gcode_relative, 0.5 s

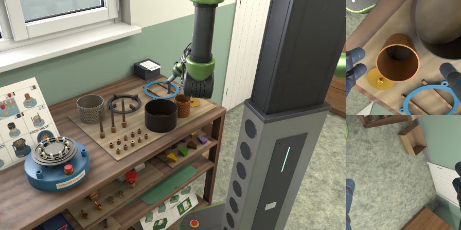R 215 -215 226, 54 3 -84, 84 5 54, 126, tips 0 -75 146, 12 74 147, -12 74 147. L 403 145 151, 0 0 -100, 43 90 0, 98, tips 0 58 146, 12 -57 147, -12 -57 147. Base. Camera -782 658 909, 76 -31 -57, -35 -94 3

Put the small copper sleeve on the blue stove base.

T1 G91 G1 X-4.5 Y-0.4 Z0.9 A0.0 B-0.3 C0.0 S126.1
T2 G91 G1 X-4.2 Y-0.3 Z1.8 A0.0 B-0.3 C0.0 S98.1
M100 (base) 19.7 -6.5 -1.4
